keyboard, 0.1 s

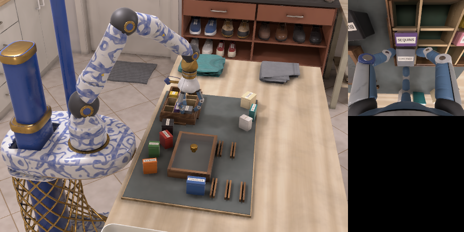R 61 963 1521, -2 100 -1, 65 2 76, 51, tips 0 -34 147, 29 17 147, -29 17 146. Base. Camera 1038, 0 55 83, 100 0 0

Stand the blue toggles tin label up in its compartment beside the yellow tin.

> r7
